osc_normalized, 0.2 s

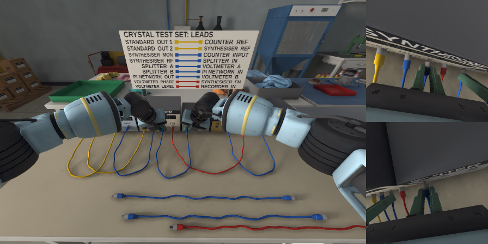R 703 -23 48, 42 30 -86, 0 -95 -33, 13. L 704 98 48, 41 -30 -86, -1 -95 32, 13. Base. Head 0 37. Camera 225 0 445, 80 0 -60, 0 -100 0

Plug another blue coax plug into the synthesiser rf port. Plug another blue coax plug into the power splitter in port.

[0.051, 0.001, -0.006, 0.000, 0.000, 0.000, 1.00, 0.052, -0.004, -0.006, 0.000, 0.000, 0.000, 1.00, -0.003, 0.000, 0.000, 0.000, 0.000]
